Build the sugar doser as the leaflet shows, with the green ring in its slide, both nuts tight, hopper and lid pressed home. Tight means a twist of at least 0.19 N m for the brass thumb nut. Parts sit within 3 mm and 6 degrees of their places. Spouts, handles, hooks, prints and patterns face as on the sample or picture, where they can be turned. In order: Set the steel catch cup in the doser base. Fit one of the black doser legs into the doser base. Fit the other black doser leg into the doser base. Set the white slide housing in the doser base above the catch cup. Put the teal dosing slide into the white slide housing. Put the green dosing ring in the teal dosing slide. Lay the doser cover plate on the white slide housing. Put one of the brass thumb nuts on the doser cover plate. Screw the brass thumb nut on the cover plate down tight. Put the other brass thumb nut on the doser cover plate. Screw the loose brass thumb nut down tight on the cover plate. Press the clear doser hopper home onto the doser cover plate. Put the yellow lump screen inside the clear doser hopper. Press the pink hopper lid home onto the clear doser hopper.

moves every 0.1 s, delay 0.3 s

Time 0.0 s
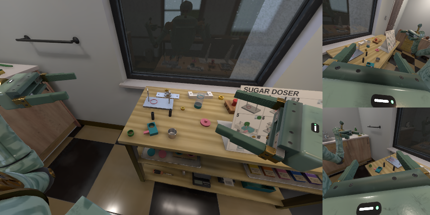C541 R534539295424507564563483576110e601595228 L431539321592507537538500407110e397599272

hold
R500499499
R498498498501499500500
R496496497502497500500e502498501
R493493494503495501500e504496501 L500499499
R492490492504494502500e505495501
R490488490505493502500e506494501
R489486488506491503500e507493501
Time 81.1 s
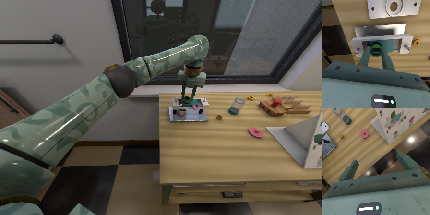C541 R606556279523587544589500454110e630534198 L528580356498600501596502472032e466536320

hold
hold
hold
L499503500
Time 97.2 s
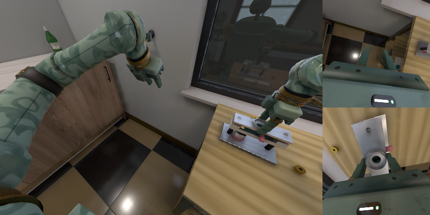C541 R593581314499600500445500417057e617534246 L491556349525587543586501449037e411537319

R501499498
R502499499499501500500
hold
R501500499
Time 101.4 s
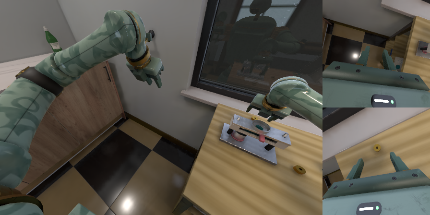C541 R614590341538585538571500430076e612553250 L491556349525587543586501449037e411537319

R515525511501501500500
R513522509
R509518508
R505510504500500500500
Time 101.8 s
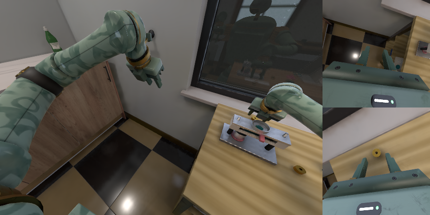C541 R620599345538585538571500430052e610556252 L491556349525587543586501449037e410537319

R501503501
hold
hold
R500500500500500500460
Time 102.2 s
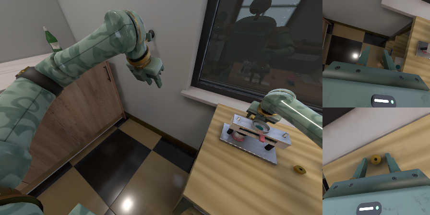C541 R623605348538585538571500429052e607558254 L491556349525587543586501449037e411537319

R500500499500500500460
R500500499501500500460
R500499500501500500475
hold
hold
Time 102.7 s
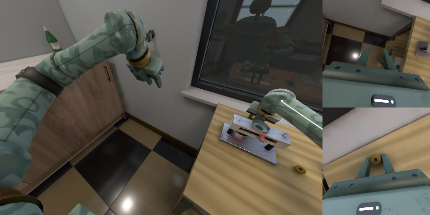C541 R623605348538585538571500429026e607558255 L491556349525587543586501449037e411537319

hold
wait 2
R499489499 L508503495501502499477
R498478496500501500500 L518508491502504498500
R495470489499504500500 L529513487503506497500
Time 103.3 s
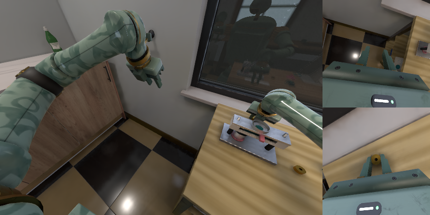C541 R623605348538584538571500429025e607558254 L491556349525587543586501449037e411537319

R489466481499508500500 L536516483504508496500
R484464473499511501500 L540519481504509495500
R482463468499513501500 L542519480504509495500
R481463465498514500500 L543519479505509495500
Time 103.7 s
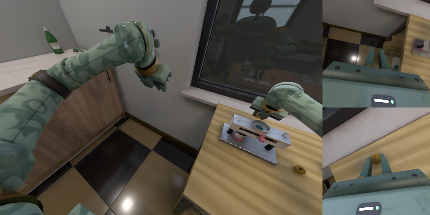C541 R621595345539584536568500426025e609556253 L500560344531584544582500443014e415540321

R481463465498515500500e508474495 L543520479505510495500
R480464463498515500500e507468495 L543520479504510495500
R481469461498515500500 L543519480504509495500
R483481457498516500500 L543519480505509494500
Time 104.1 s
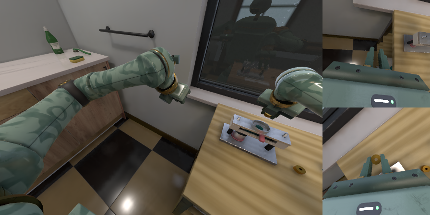C541 R613580331545584529552501415025e614549249 L519569336543579544573498432014e426548323

R486493454498516501500 L543520479505510494500
R490502461498513501500 L543520479505510495500
R494507470498510500500 L543520480505509495500e529525488
R497506483499506500500 L541519481504509495500
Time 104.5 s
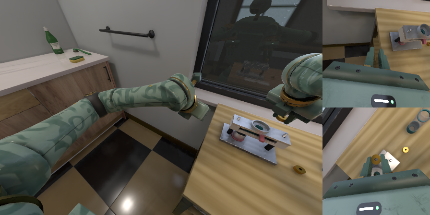C541 R606569313551584518532501405025e618536245 L538578327555573542562498422014e440559322

L539518481504509495500
L532514484504507496500
L523511488503505497500
L512506494501503498500
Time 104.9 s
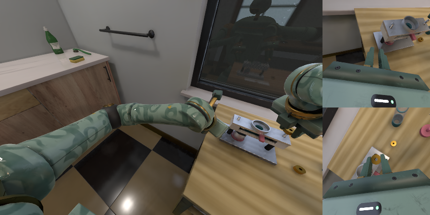C541 R604572303552585511520500402025e620530241 L556587318565566538551499414014e452569317

hold
hold
hold
R506500502500499500500 L502506502
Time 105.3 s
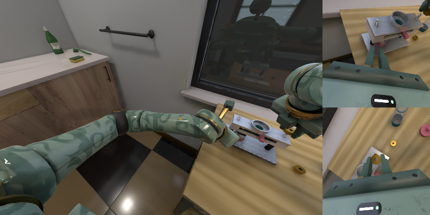C541 R604572303552585510520500402025e620530241 L565591314570562535545500411014e459573314

R511501504500499499500 L505514504
R510504504501499499500 L507518504
R506507502 L506517504
R503508501 L506516503
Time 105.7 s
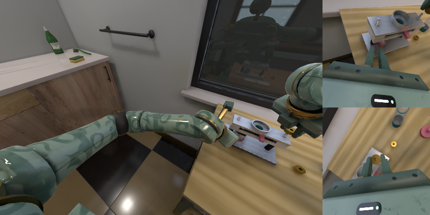C541 R606572304552585511521499402025e620530240 L566593315570562535545500411014e459573314

R500508500 L506515503
L503509502
R499505499
hold
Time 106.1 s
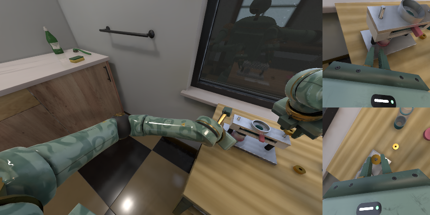C541 R608575305553584512521500402025e621534240 L569601316570562535545500410014e460576312

hold
R499501499 L500501500
R499499499 L500503500
R499498499 L500503500
R498499499 L500503500500499501500
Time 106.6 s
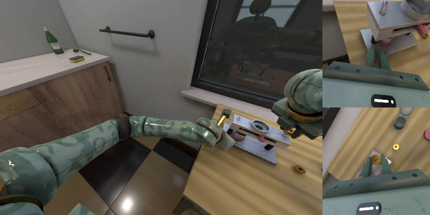C541 R608575305553584512522501402025e621534240 L569602317570562535545500411014e460577312

R498502499 L501505500
R499505500
R500504500 L500506500499500501500
hold
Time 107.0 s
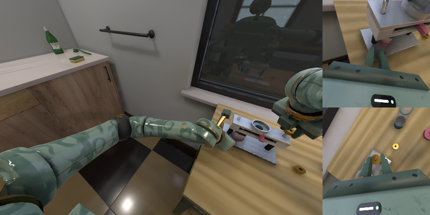C541 R608574305552584512522500402025e621534240 L569603317570562535545500411014e460577311

hold
R500503500
R500507500
R500506500
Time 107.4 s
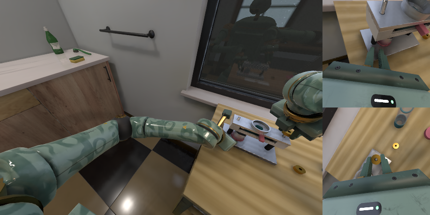C541 R608576305553584512522500402025e621535240 L570603317570562536545500411014e461577311

hold
hold
R500501499500500500513 L499505500
R500501499499500501500 L499504500
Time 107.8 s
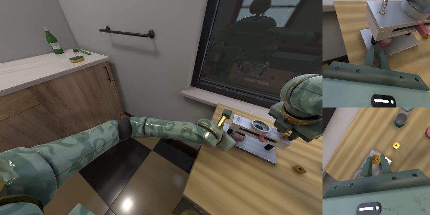C541 R608578305553584512522500402025e621536240 L570603317570562536545501411014e461577311

R499501500498500508500
R499499501497500515500
R500500500497500518500
R500500500497499518500
R499500500496499518500 L500504500
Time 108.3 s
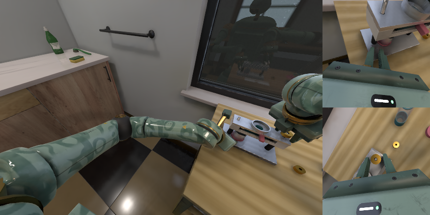C541 R607578305548587511522500402038e621536239 L570603317570562536545500411014e461577311

R499499500496500519500
R499499500497500519500
R499499500497499516500
R499499500498492510500
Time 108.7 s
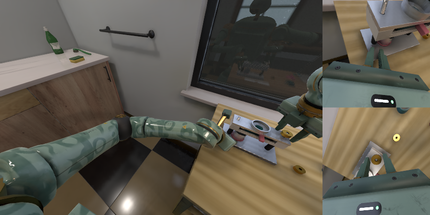C541 R607579305523597505522500402038e623538237 L570603317570562536545500411014e461577311

R499500500499483503500
R500500499501467500500
R500500499502453500500
R501500500501448499500
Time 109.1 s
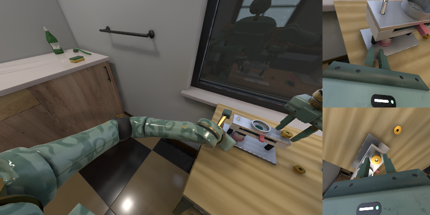C541 R607578305500600500527500404038e623539236 L570603317570562536545500411014e461577311

R500500500501446499500e496516505
R500500500502445500500e497513503
R500500500502445500500e499507501
R500500500502447499500e500502501
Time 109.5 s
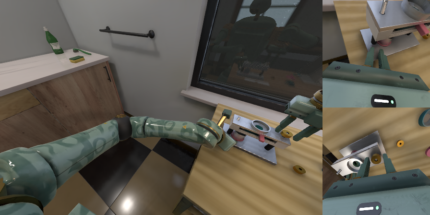C541 R607578305500600500578500438038e622543237 L570603317570562536545500411014e461577311

R500500500502446499500e500501500
R501500500502446500500
R500500499501449500500
R500501500500468500500
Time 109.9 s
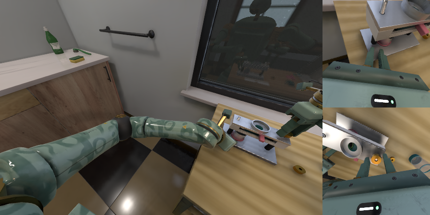C541 R607578305500600500599500515038e622547238 L570602317570562536545500411014e461577311

R500500500500489500500
hold
hold
R500500501500508500462
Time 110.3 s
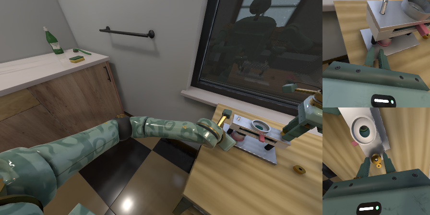C541 R607578305500600500567500574038e621550239 L570603317570562536545500411014e461577311

R499500501500518500500
R499499500499532500500
R500499500498545500500
R500499500498552500500
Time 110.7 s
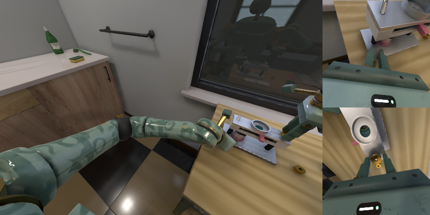C541 R607578305500600500570500572038e621550238 L570603317570562536545500411014e461577311

R500500500499552500500
R499500500499552501500
R499500500499552501500
R499500500498552501500
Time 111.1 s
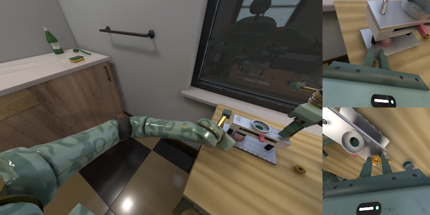C541 R607578305500600500598500518025e622545237 L570603317570562536545500411014e461577311

R499500500498552501500
R499499501498552501500
R498499501498552501500
R498499501499552501500
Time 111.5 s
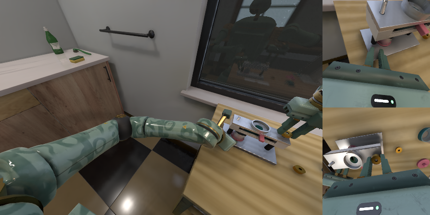C541 R607579305501600501582500443025e623539236 L570603317570562536545500411014e461577311

R498499501499553501500
R498499501498553501500
R498499502498551501500
R498499502499552501500
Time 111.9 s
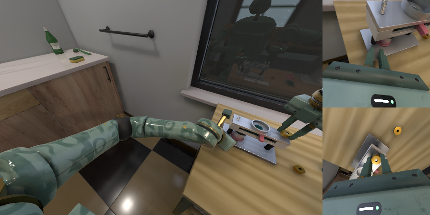C541 R607579305501600500517500401025e623534235 L570603317570562536545500411014e461577311

R498499502499552501500
R498499502498552502500
R498499502498552502500
R498499503499552502500
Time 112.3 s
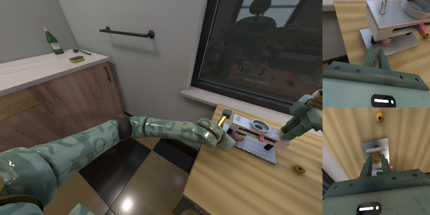C541 R607579305501600501441501419025e623529234 L570603317570562536545500411014e461577312

R498499503499552502500
R498499503499552502500
R498499503499553502500
R498499503499552502500
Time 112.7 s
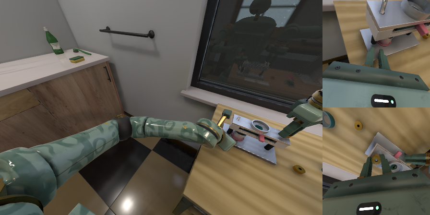C541 R607579304501600500401501485025e623525234 L570603317570562536545500411014e461577312

R498499503499552502500
R498499503499552502500
R498499503500552501500
R498499504500552501500e494485501
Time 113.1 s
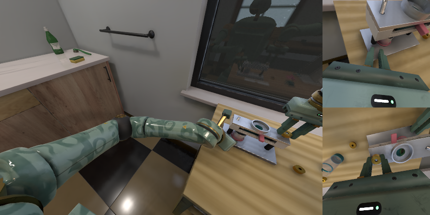C541 R607579304501600500420501560025e621520234 L570603317570562536545500411014e461577312

R498499504499552501500
R497499503499552501500
R497499503499549501500
R497499503500530501500
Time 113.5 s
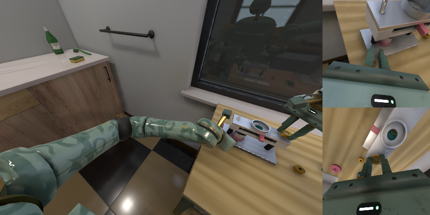C541 R607579304500600500487500599025e619514234 L570602317570562536545501411014e461577312

hold
hold
hold
R497499503500492501513
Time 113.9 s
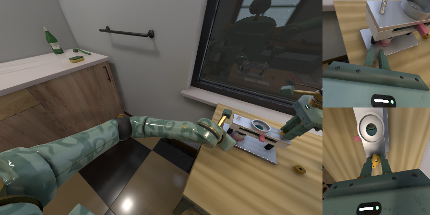C541 R607578304500600500551500586025e617509234 L570602317570562536545500411014e461577312

R497499503500481500500
R498499502501466500500
R500500500501452500500
R501500499501447500500
